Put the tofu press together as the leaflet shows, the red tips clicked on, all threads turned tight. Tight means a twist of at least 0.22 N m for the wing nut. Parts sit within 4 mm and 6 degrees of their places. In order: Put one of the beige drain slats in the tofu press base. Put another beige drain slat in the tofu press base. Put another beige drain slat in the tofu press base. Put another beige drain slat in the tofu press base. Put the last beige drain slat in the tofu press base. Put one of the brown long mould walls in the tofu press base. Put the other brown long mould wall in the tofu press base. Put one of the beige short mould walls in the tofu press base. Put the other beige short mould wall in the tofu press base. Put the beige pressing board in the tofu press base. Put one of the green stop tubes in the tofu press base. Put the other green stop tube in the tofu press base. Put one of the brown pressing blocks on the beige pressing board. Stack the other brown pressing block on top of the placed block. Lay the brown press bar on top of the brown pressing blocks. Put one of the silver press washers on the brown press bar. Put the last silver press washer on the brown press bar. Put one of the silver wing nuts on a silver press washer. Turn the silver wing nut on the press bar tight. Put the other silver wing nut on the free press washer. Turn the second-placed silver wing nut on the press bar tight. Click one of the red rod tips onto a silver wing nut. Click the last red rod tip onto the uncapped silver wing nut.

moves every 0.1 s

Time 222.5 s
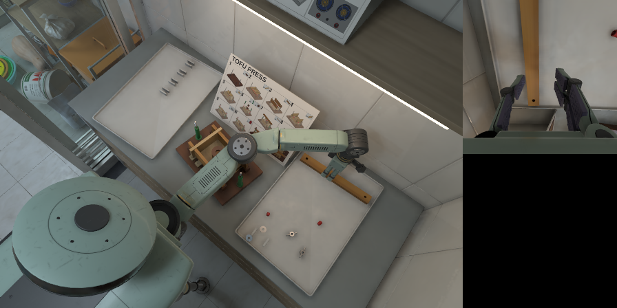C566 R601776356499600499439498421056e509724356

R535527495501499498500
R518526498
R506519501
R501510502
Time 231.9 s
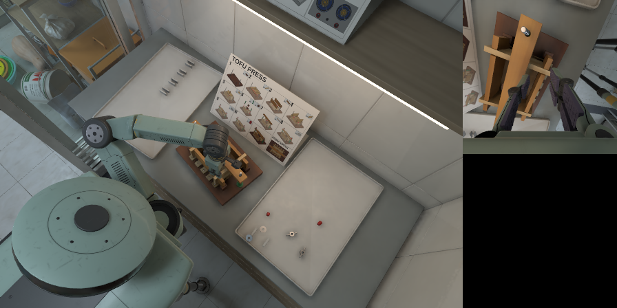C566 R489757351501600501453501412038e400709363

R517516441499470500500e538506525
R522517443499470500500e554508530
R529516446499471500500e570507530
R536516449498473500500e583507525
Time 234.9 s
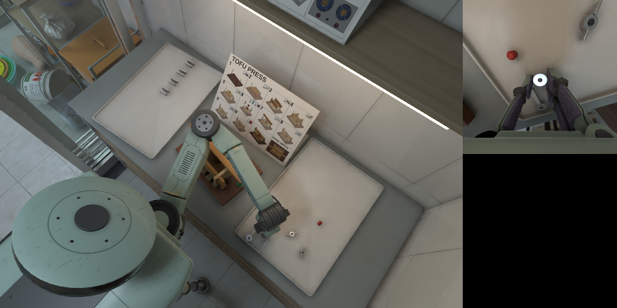C566 R532794302500600500546500411024e480721375

hold
R500502501500500500492
hold
R500502500500500500504
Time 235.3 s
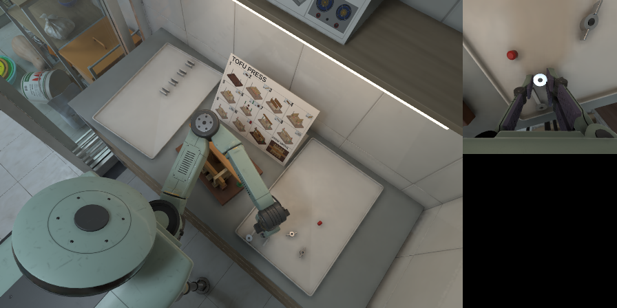C566 R532794302500600500546500411024e480721375

hold
hold
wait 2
R500493500
R499481501
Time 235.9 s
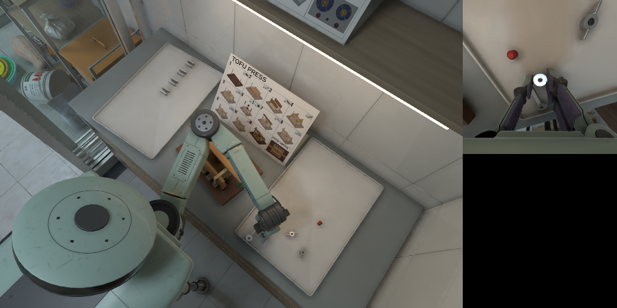C566 R532793302500600500546500411024e479721375

R495466506
R488457513
R477460524e459491510
R466468534e445500514
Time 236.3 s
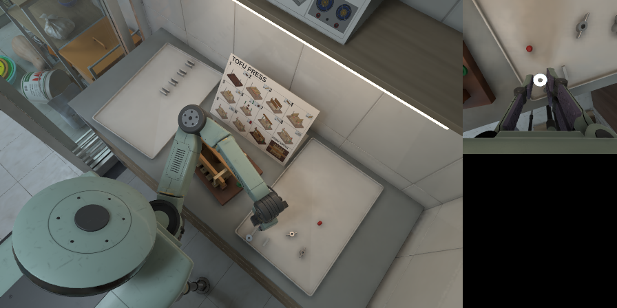C566 R526777307501600500545500411024e468715377

R460477541e435508514
R458483544e431513510
R459486545e432517505
R459486546e430516499
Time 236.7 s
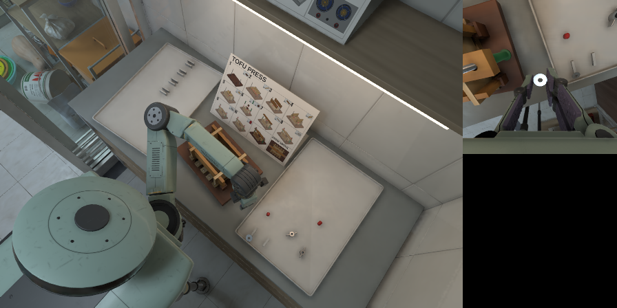C566 R511770323501600500545499411024e438721382

R460486547e428505488
R461486548e429495478
R463485549e434489471
R465485550e443489469
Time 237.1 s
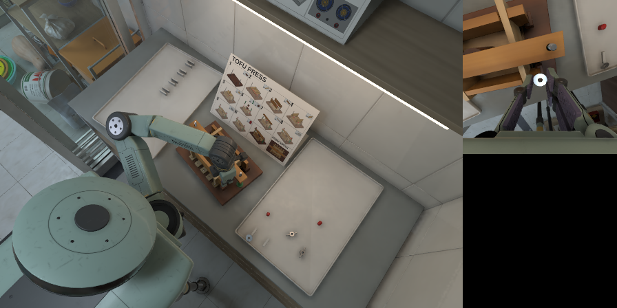C566 R492762346501600499546499411024e408721373

R468486551e453487468
R469486553e464493473
R471485555e473489475
R473486556e482490481
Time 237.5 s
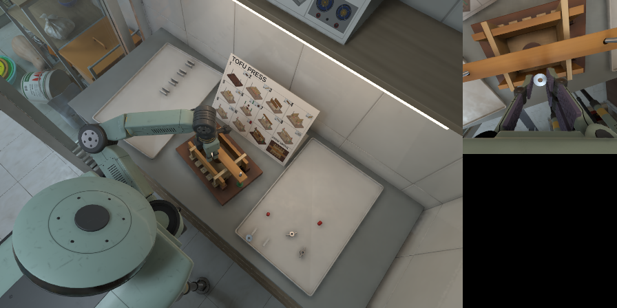C566 R479756369501600499545499411024e391717361

R475486556e490497491
R476486556
R478488552e499494496
R481492544e500487493
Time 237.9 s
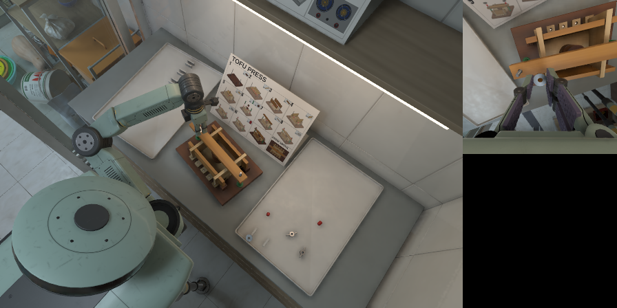C566 R468750392501600499545499411024e389716358

R487501529e499493496
R494511515
R498510505
R500504501
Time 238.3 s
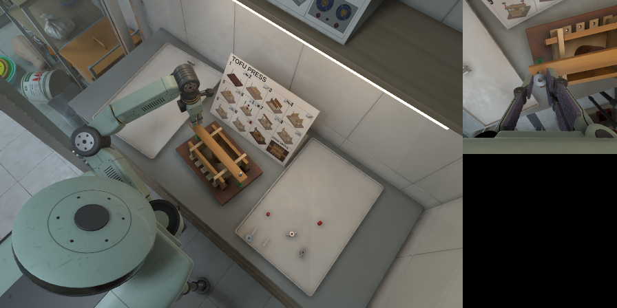C566 R465752400500600500545500411024e388715358

hold
R500500500
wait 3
R500501500
R500504500
